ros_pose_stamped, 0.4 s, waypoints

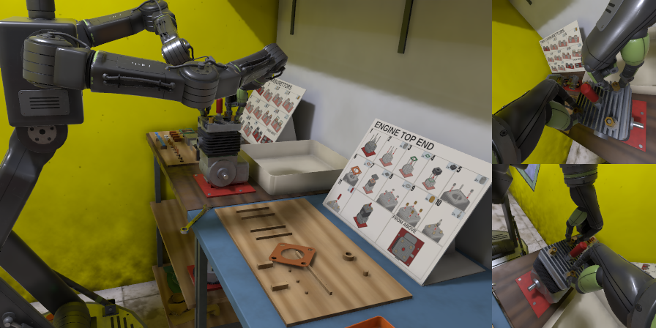R 532 -31 240, -8 5 -100, -45 89 8, 1, tips 14 36 124, 16 59 126, 7 45 63, -10 42 56, -22 41 51. L 460 40 242, 9 1 -100, -73 -68 -7, 2, tips 15 -34 124, 16 -57 126, 7 -45 63, -10 -42 56, -22 -42 51. Base. Camera 112 -1225 559, 34 87 -35, 94 -35 4
right_pose: {position: {x: 0.5319, y: -0.0314, z: 0.2404}, orientation: {x: 0.235, y: -0.971, z: -0.033, w: 0.032}}
right_gripper: {position: 0.0009}
right_thumb: {thumb_x: 0.0145, thumb_y: 0.0358, thumb_z: 0.1244}
right_index: {index_x: 0.0156, index_y: 0.0586, index_z: 0.1260}
right_middle: {middle_x: 0.0067, middle_y: 0.0448, middle_z: 0.0632}
right_ring: {ring_x: -0.0097, ring_y: 0.0422, ring_z: 0.0563}
right_little: {little_x: -0.0218, little_y: 0.0414, little_z: 0.0511}
left_pose: {position: {x: 0.4603, y: 0.0397, z: 0.2419}, orientation: {x: -0.916, y: 0.399, z: -0.039, w: 0.020}}
left_gripper: {position: 0.0018}
left_thumb: {thumb_x: 0.0153, thumb_y: -0.0342, thumb_z: 0.1243}
left_index: {index_x: 0.0158, index_y: -0.0569, index_z: 0.1260}
left_middle: {middle_x: 0.0066, middle_y: -0.0452, middle_z: 0.0627}
left_ring: {ring_x: -0.0100, ring_y: -0.0420, ring_z: 0.0562}
left_little: {little_x: -0.0218, little_y: -0.0415, little_z: 0.0508}
base: {forward: 0.0000, left: 0.0000, turn_left: 0.000}

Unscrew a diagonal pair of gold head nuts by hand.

right_pose: {position: {x: 0.5319, y: -0.0313, z: 0.2410}, orientation: {x: 0.264, y: -0.964, z: -0.029, w: 0.030}}
right_gripper: {position: 0.0000}
right_thumb: {thumb_x: 0.0165, thumb_y: 0.0491, thumb_z: 0.1203}
right_index: {index_x: 0.0179, index_y: 0.0439, index_z: 0.1209}
right_middle: {middle_x: 0.0067, middle_y: 0.0448, middle_z: 0.0630}
right_ring: {ring_x: -0.0098, ring_y: 0.0425, ring_z: 0.0559}
right_little: {little_x: -0.0211, little_y: 0.0406, little_z: 0.0518}
left_pose: {position: {x: 0.4589, y: 0.0398, z: 0.2418}, orientation: {x: -0.927, y: 0.373, z: -0.037, w: 0.026}}
left_gripper: {position: 0.0003}
left_thumb: {thumb_x: 0.0161, thumb_y: -0.0468, thumb_z: 0.1200}
left_index: {index_x: 0.0185, index_y: -0.0425, index_z: 0.1203}
left_middle: {middle_x: 0.0066, middle_y: -0.0452, middle_z: 0.0625}
left_ring: {ring_x: -0.0105, ring_y: -0.0415, ring_z: 0.0568}
left_little: {little_x: -0.0211, little_y: -0.0407, little_z: 0.0514}
